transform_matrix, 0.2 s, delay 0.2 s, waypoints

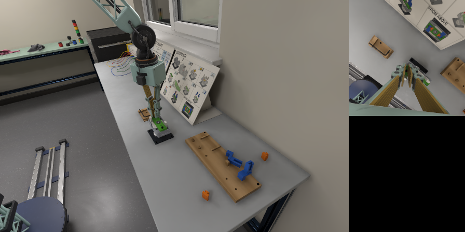R 885 -113 97, 0 1 -100, 53 -85 -1, 8. Base. Camera 696 -780 557, 32 75 -58, 89 -45 -8
matrix: 0.849 0.528 -0.004 0.885 0.528 -0.849 0.013 -0.113 0.004 -0.013 -1.000 0.097; gripper: 0.008
base: 0.000 0.000 0.000

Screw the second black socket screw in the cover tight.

matrix: 0.909 -0.416 -0.003 0.886 -0.416 -0.909 0.004 -0.123 -0.004 -0.003 -1.000 0.097; gripper: 0.000
base: 0.000 -0.001 0.000
